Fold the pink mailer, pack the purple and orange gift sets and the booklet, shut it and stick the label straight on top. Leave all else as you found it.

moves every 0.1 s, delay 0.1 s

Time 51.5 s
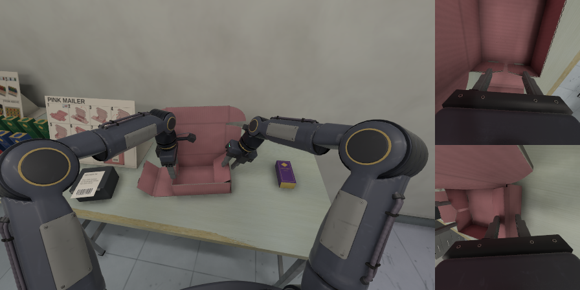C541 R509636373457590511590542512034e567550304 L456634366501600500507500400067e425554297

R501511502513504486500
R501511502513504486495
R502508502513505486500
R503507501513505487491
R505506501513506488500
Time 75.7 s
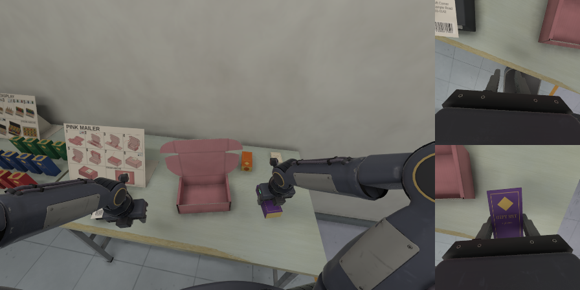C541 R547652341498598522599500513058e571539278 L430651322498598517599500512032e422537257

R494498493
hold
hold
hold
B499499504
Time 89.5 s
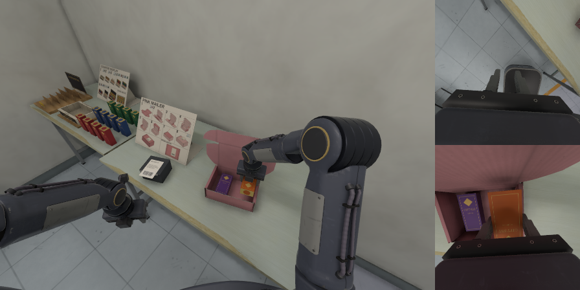C541 R534661372508598519594499467058e550549308 L430651321498598517599500512032e422537257

R493499504
hold
R500499500
hold
hold
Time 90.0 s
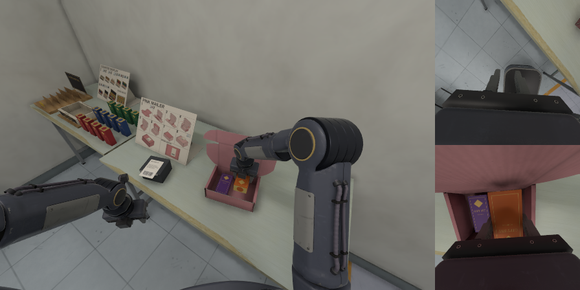C541 R528661375507598519595500467058e547551310 L430651321498598517599500512032e422537257

hold
hold
R501500499
R502500499
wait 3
R502520498
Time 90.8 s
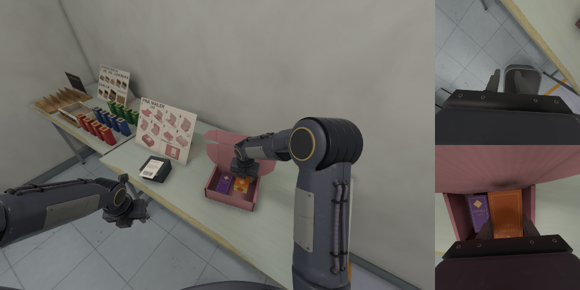C541 R529661375507598519595500467058e547551310 L430651322498598517599500512032e422537257

R504542497
R504552497
R501545498
R501533498
R501520499
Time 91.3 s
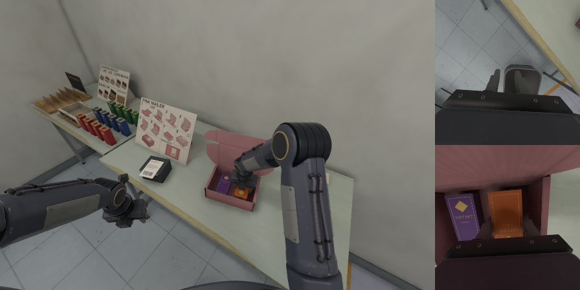C541 R530682375507598519595499467058e542560319 L430651321498598517599500512032e422537257

R500509500
R500505499501500500514
hold
R500502499500500500500
hold
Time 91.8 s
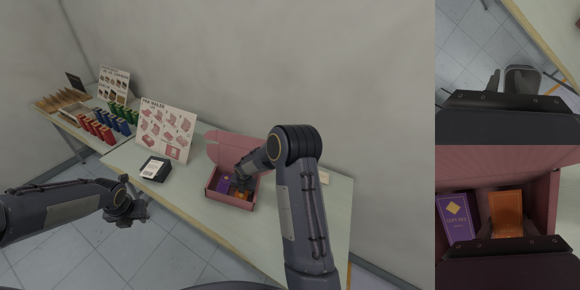C541 R530685375507598520595500467058e540563322 L430651322498598517599500512032e422537257

hold
hold
hold
hold
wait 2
R499479496
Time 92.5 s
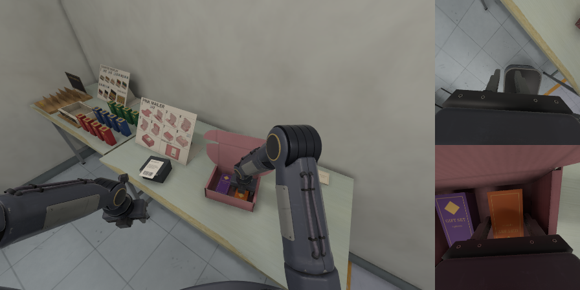C541 R530686375507598520595500467072e540563322 L430651321498598517599500512032e422537257

R498458493
R498441488
R504440482500500500520
R525457475
R548480469
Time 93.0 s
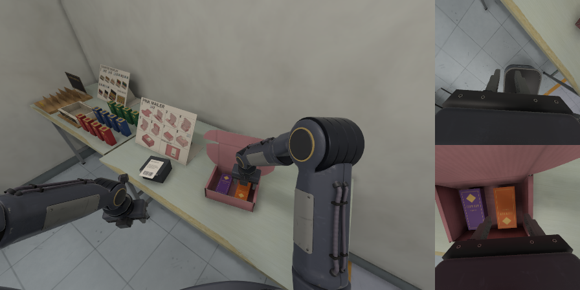C541 R531662369507598521595500468072e546550309 L430651322498598517599500512032e422537257

R563494465
R564498466
R564499467501501499500
R565499469502502499500
R566500476503503499500
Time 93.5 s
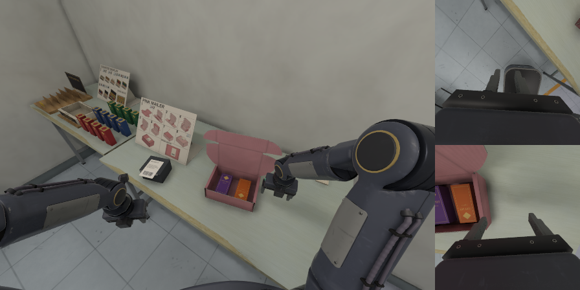C541 R562659352507597521594500467092e564542292 L430651322498598517599500512032e422537257

R566500489504504498500
R558499516504504497500
R546499543504503497500
R536500560504503498500
R531500565505504498500
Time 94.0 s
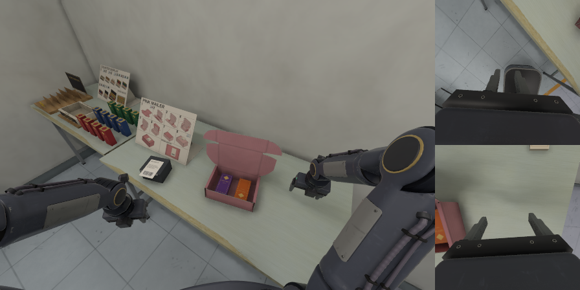C541 R592660360512595527592500461092e574544290 L429651322498598517599500512032e422537257

R534501562505504498500
R542503556505504498500
R552507544505503498500
R560509535505503497500
R564511527505504497500
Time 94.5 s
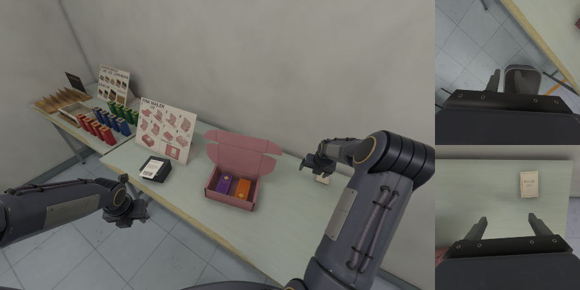C541 R615662388517593533590500455092e581559308 L429651322498598517599500512032e422537257

R562511523504503498500
R551509517503502499500
R536506512
R518502507
R508500503
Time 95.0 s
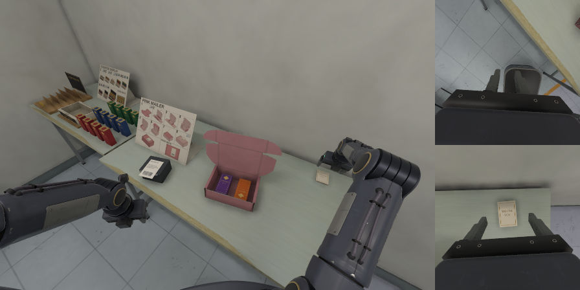C541 R641667398520591537588500452092e594577315 L429651321498598517599500512032e421537257

R501499500
hold
hold
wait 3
R498498500
hold
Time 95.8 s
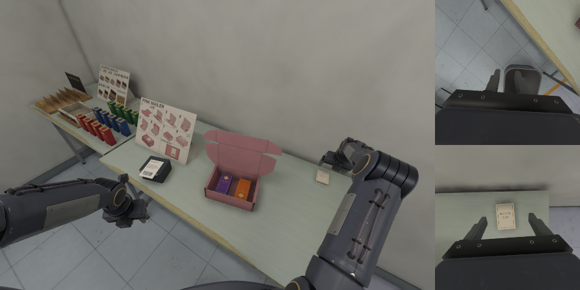C541 R642667398520591537588500452092e595579315 L429651322498598517599500512032e422537257

R498498499
hold
hold
R497515502
R495532505500499500500
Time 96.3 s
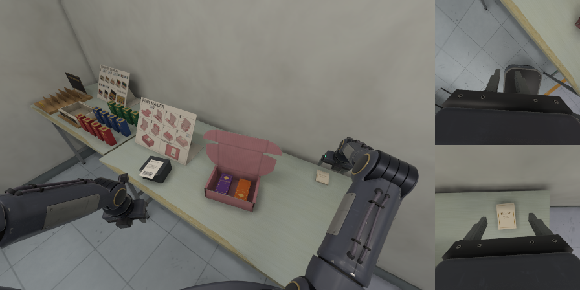C541 R641667398520591537588500452092e594579315 L429651322498598517599500512032e422537257

R496542504
R499538501
R499528499
R499517499501500499462
R499507499
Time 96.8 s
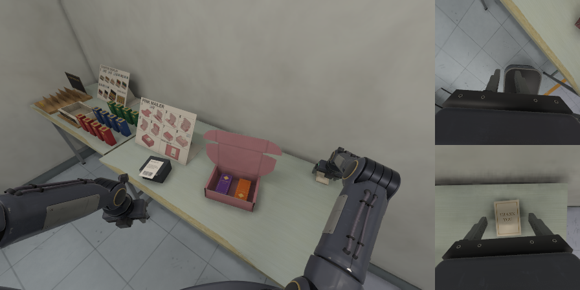C541 R640685400520591537588500453092e596590320 L429651321498598517599500512032e421537257

hold
hold
hold
hold
hold
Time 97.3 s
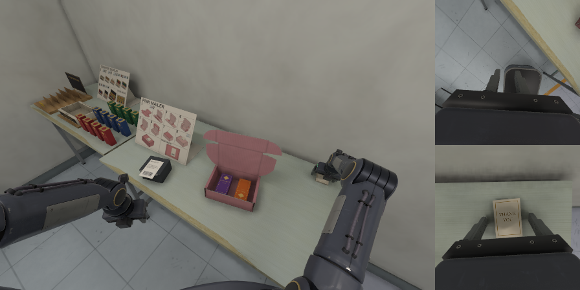C541 R640687400520590537588500453091e596591320 L429651321498598517599500512032e422537257

hold
hold
hold
hold
R500499499500500500494
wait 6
R499479499
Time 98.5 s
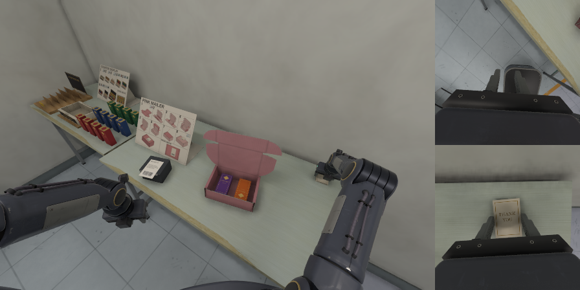C541 R640687400520590537588500453059e596591320 L429651321498598517599500512032e422537257

R498458498
R494440495500499500500e495462483
R485439488
R471453475500498500500
R457469464500498500500
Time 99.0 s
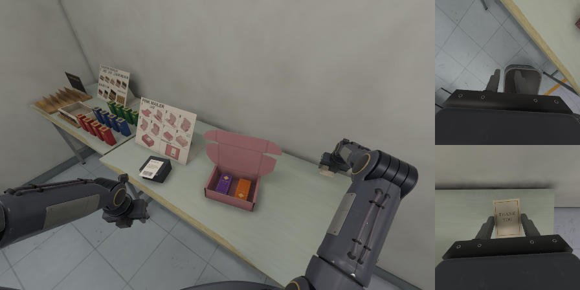C541 R638667398520591538589500454059e594577314 L429651321498598517599500512032e421537256

R448486456500498500500
R445495454500498500500
R445500454499497501500
R445500454499497501500
R445500454
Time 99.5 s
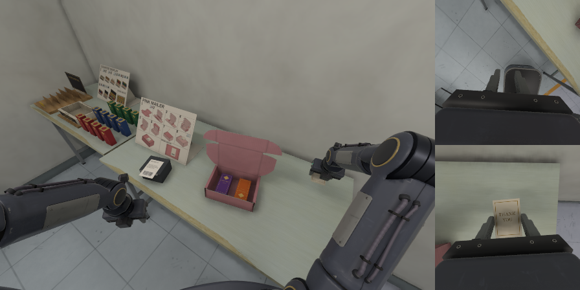C541 R612659377518590539590500457059e582553299 L429651322498598517599500512032e422537257

R444499455500498500500
R441500461500497500500e467480483
R437500469500497500500e466484488
R433501486499498500500
R432502502499498500500
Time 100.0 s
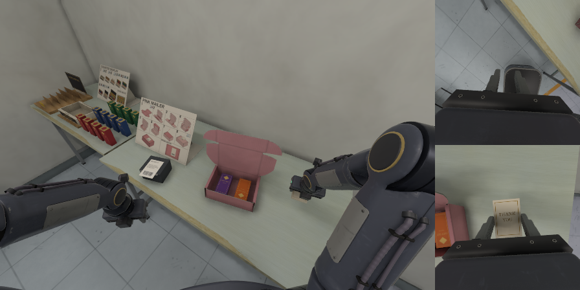C541 R583659356517590540592500461059e565541289 L429651322498598517599500512032e422537257

R434503516500497500500
R435502524
R434502528500497501500
R436502527
R437502527500498500500
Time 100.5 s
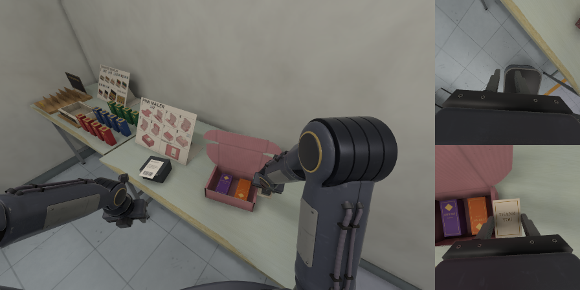C541 R548660364515591540594500465059e542542297 L430651322498598517599500512032e422537257

R438501526501498500500
R449501522
R466500514
R482500508
R493499503
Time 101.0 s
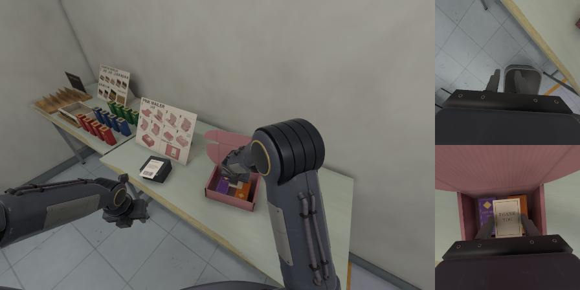C541 R520661376514590540594499467059e527549303 L430651322498598517599500512032e422537257

R498499501
R500499500
hold
hold
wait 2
R502500498
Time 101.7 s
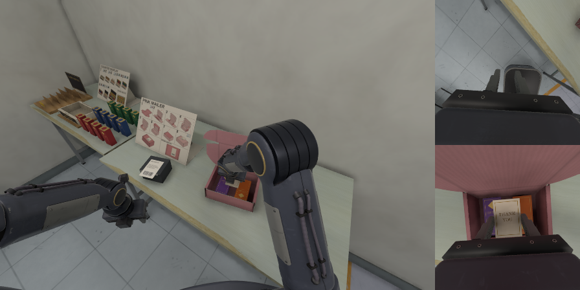C541 R518661377514590540595500467059e526550304 L430651322498598517599500512032e422537257

R503500498
hold
hold
hold
R500512500
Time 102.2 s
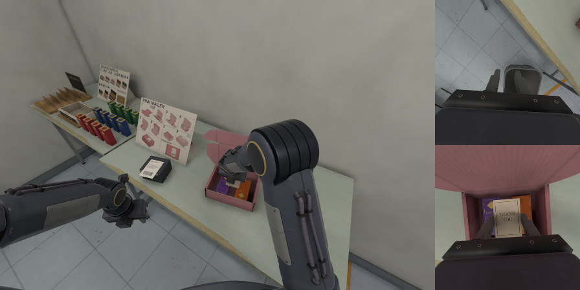C541 R519662377514590540595500467059e526550303 L430651322498598517599500512032e422537257

R500524500
R500528500
R500522499
R501518499
R501515499
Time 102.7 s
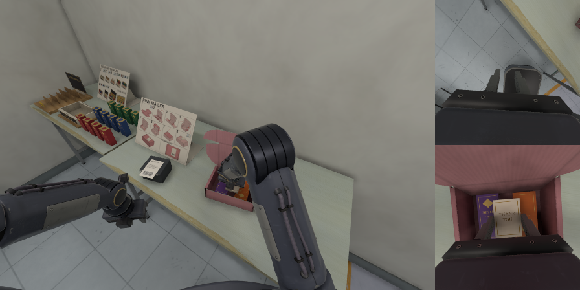C541 R519673377514590540595500467059e520555308 L430651322498598517599500512032e422537257

R500510499
R500505499500500500514
hold
hold
hold
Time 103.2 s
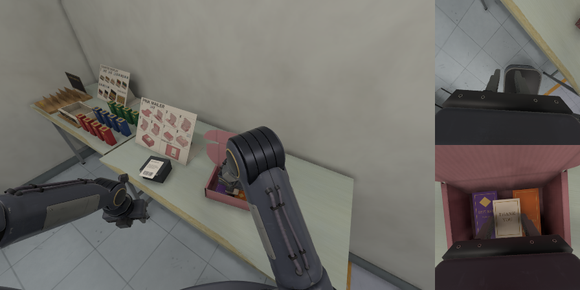C541 R519677377514590540595500467059e517558310 L430651322498598517599500512032e422537257

hold
hold
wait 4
R498480494
R496459489500499501500
R495441486497495501500e544464472
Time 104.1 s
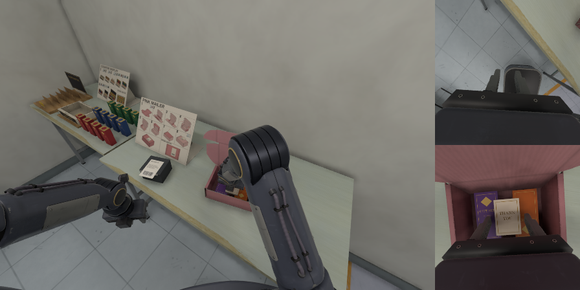C541 R518671375514590540595500467073e518556308 L430651321498598517599500512032e422537256

R497437485494491501500
R503434485493489502500
R511439481493488502500
R525454467493487501500
R537476453492487501500
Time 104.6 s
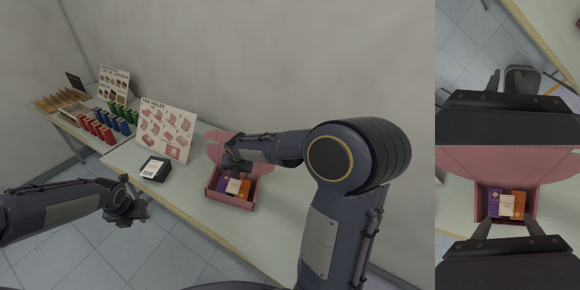C541 R520639367505594533599500485073e545540292 L430651322498598517599500512032e422537257

R544492445492487500500
R547501443492487500500
R543515447492487500500
R536528455492488499500
R522534471495492499500
